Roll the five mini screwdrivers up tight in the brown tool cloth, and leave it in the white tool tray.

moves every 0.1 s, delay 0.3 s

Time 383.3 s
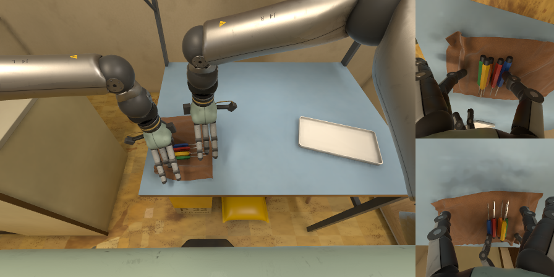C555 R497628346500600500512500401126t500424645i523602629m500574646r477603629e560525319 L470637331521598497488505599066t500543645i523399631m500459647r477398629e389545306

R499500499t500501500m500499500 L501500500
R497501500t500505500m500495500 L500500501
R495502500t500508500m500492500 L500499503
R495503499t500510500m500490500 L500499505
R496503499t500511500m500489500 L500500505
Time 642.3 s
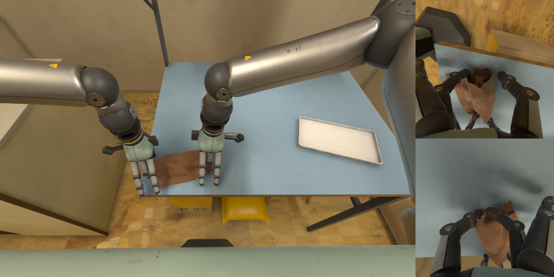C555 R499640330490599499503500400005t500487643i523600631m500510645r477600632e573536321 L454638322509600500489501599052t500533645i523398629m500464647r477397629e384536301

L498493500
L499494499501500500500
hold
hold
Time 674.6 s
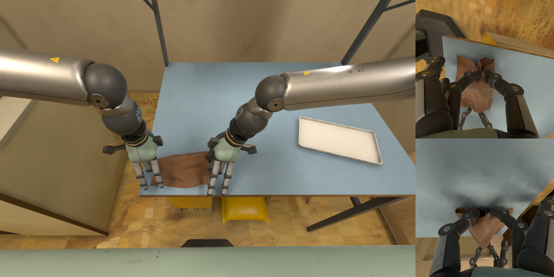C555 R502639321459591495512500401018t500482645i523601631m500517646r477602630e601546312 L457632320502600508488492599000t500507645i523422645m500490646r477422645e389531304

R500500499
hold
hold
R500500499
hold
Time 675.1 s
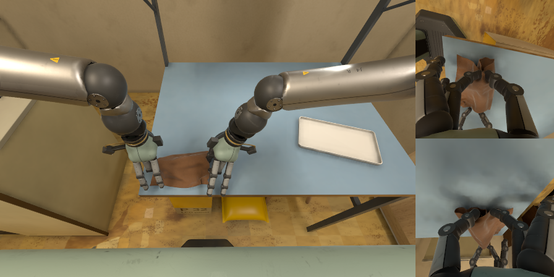C555 R502639321459591495512499401018t500482645i523601631m500517646r477602630e600546312 L457632320502600508488492599000t500507645i523422645m500490646r477422645e389531304

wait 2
R498499499501500496500
R496498499502500492500
R495498499502501490500
R495499498502501489500e467484512
R496499498503500487500e459483512
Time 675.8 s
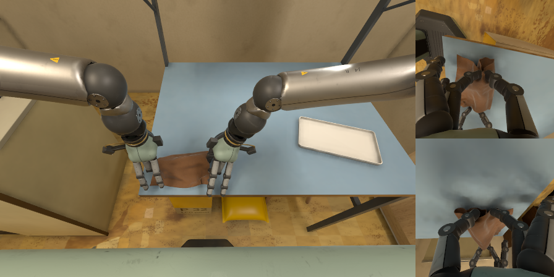C555 R502639321460592495512499401018t500482645i523601631m500517646r477602630e598546313 L457632320502600508488492599000t500507645i523422645m500490646r477422645e389531304

R497500498503500485500
R498500498502500490500
hold
hold
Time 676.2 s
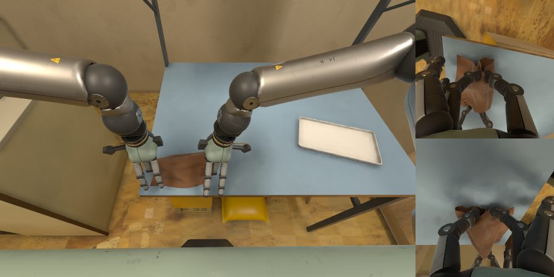C555 R500639321477597498511501401018t500482645i523601631m500517646r477602630e584540318 L457632320502600508488492599000t500507645i523422645m500490646r477422645e390531304

hold
hold
hold
hold
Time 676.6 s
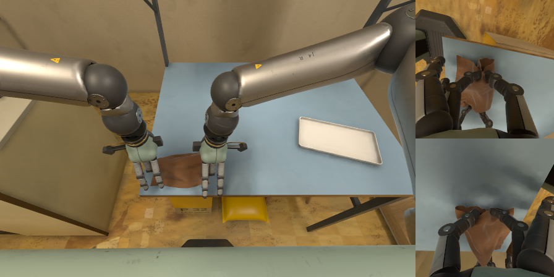C555 R500639321486599500511502401018t500482645i523601631m500517646r477602630e577538320 L457632320502600508488493599000t500507645i523422645m500490646r477422645e390531304

R501501499
R501502499
R500502500
hold
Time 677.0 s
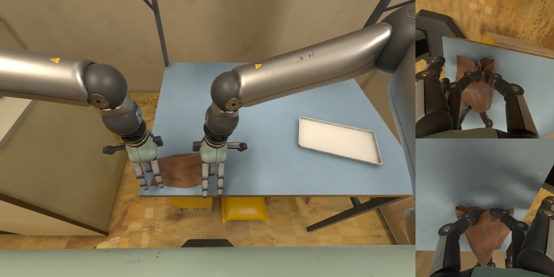C555 R500639321486599500511502401018t500482645i523601631m500517646r477602630e577538320 L457632320502600508488492599000t500507645i523422645m500490646r477422645e390531304

R500502499t500499500
hold
Rm500500501
Rt500498501
hold
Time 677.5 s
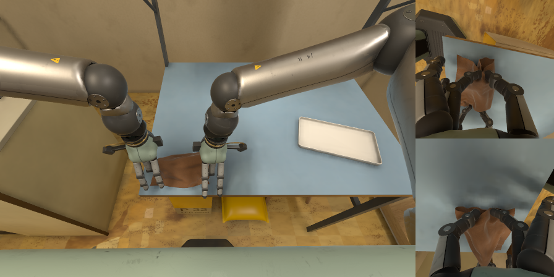C555 R499640321486599500511502401017t500482645i523601631m500517646r477602630e577538320 L457632320502600508488492599000t500507645i523422645m500490646r477422645e390531304

Rm500500501
Rt500498501
hold
hold
Rt500498501
hold
Rm500501501
hold
Rt500497501
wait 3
Rm500502501
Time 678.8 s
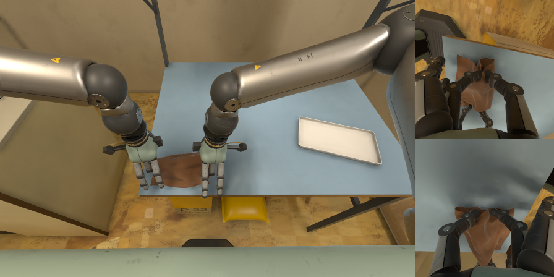C555 R499640321486599500511502401017t500482645i523601631m500517647r477602630e577538320 L457632321502600508488492599000t500507645i523422645m500490646r477422645e390531305

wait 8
Rt500496501m500503501
hold
hold
hold
Rt500497501
hold
hold
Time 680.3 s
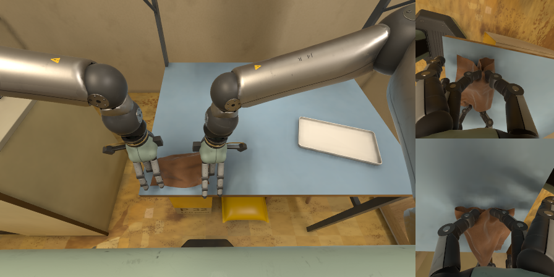C555 R499640321486599500511502401018t500481645i523601631m500517647r477602630e577538320 L457632320502600508488492599000t500507645i523422645m500490646r477422645e390531304

hold
hold
hold
hold
hold
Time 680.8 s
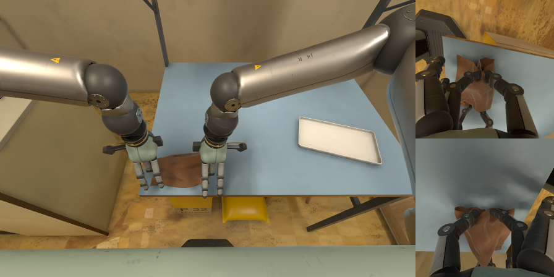C555 R499640321486599500511502401018t500481645i523601631m500517647r477602630e577538320 L457632320502600508488492599000t500507645i523422645m500490646r477422645e390531304

hold
Rm500503501
R500502499499500496500t500498501
R499502499498500494500
R500502499499500495500
hold
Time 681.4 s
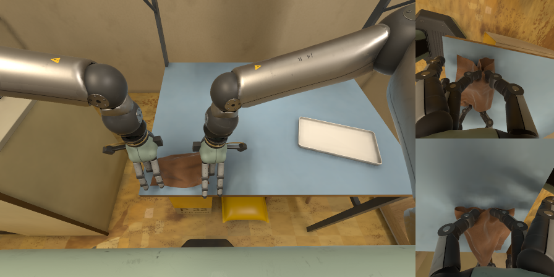C555 R499640321486599500511502401018t500481645i523601631m500517647r477602630e577538320 L457632320502600508488492599000t500507645i523422645m500490646r477422645e390531304

hold
Rt500499501i500502498m500499500
R501502499t500504500m500495500
Rt500505500m500494500
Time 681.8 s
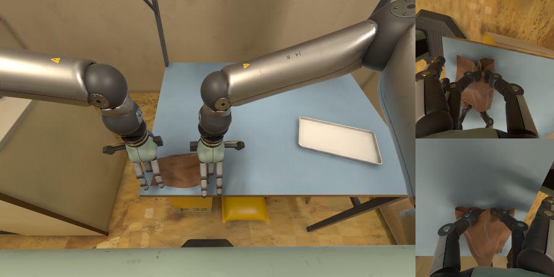C555 R499640321492600499511500401019t500481645i523601631m500518647r477602630e572537321 L457632320502600508488492599000t500507645i523422645m500490646r477422645e390531304

Rt500505500m500494500
Rt500505500m500494500
Rt500505500m500494500
Rt500505500m500494500
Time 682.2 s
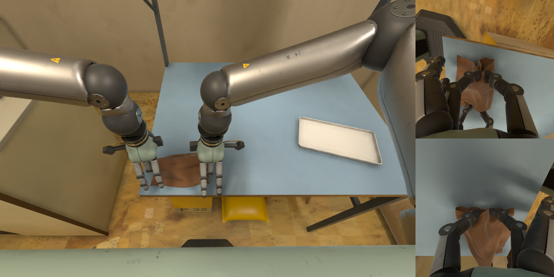C555 R499640321492600499511500401014t500483645i523600631m500515647r477602630e572537321 L457632320502600508488492599000t500507645i523422645m500490646r477422645e390531304

Rt500505500m500494500
Rt500505500m500494500
R501503498t500505500m500493499
R501503498t500504498m500492497
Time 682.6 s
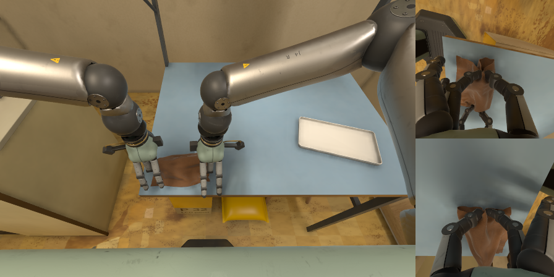C555 R499640321492600499511500401004t500488645i523600631m500509647r477602630e572537321 L457632320502600508488492599000t500507645i523422645m500490646r477422645e390531304

R501503498t500515493i500500499m500477488r500498502
Rt500525486i500497502m500464476r500495504
R501502498t500529483i500494505m500459470r500492506
Ri500494504m500460471r500493506
Ri500496503r500494505
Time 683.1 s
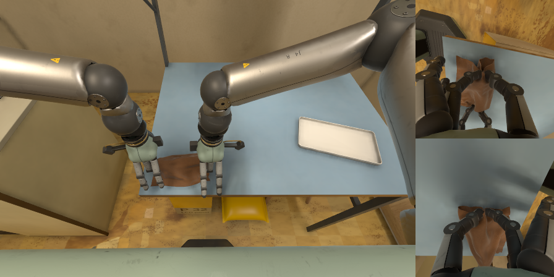C555 R499640321492600499511500401000t500489646i523600632m500507648r477602630e572537321 L457632320502600508488492599000t500507645i523422645m500490646r477422645e390531304

Ri500497502r500493504
Ri500495503r500494504
Ri500496502r500496503
R501499499500500500500i500496502r500493504
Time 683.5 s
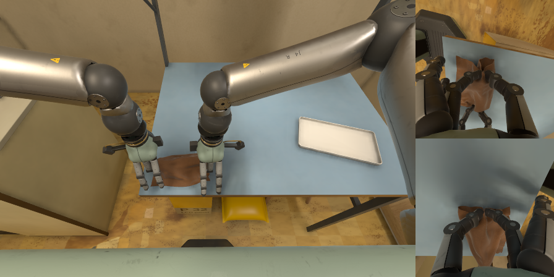C555 R499640321492600499511500401000t500489645i523591638m500506647r477595636e572537321 L457632320502600508488492599000t500507645i523422645m500490646r477422645e390531304

R501498499i500496502r500495503
R501496499i500494503r500498501
R500494500r500498501
R500492501i500495502
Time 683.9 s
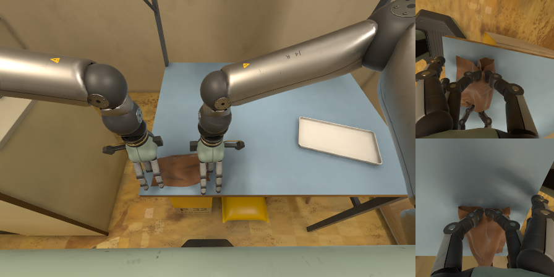C555 R499640321492600499511500401000t500489645i523587641m500506647r477588640e572537321 L457632320502600508488492599000t500507645i523422645m500490646r477422645e390531304

R501492501i500496502
R501491501i500496502r500498501
R501492501
R501492501
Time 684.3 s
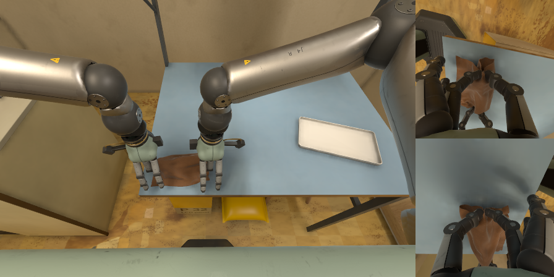C555 R499638322492600499511500401000t500489645i523581644m500506647r477584643e572536321 L457632320502600508488492599000t500507645i523422645m500490646r477422645e390531304

R501492501r500499500
R500491501
R500494500r500498500
Rr500497501
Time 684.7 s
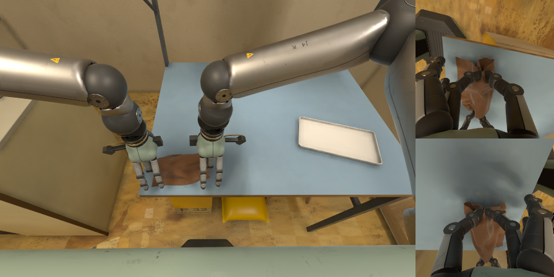C555 R499634323492600499511500401000t500489645i523578645m500506647r477582644e573534320 L457632320502600508488492599000t500507645i523422645m500490646r477422645e390531304

R501499499r500497501
hold
hold
hold
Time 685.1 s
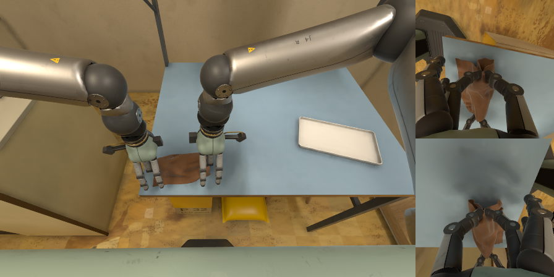C555 R499632323492600499511500401000t500489645i523577646m500506647r477579644e573532320 L457632320502600508488492599000t500507645i523422645m500490646r477422645e390531304

R501499499
hold
hold
R501499499
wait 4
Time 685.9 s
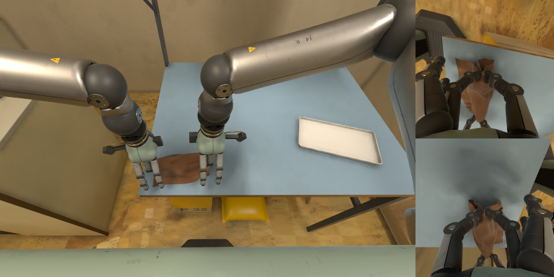C555 R499632323492600499511500401000t500489645i523577646m500506647r477578645e573532320 L457632320502600508488492599000t500507645i523422645m500490646r477422645e390531304

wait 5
R501496500 L501496499
R501492501 L501492500
R501491501 L500491500
R501491501 L500491500
R501491502 L500491500
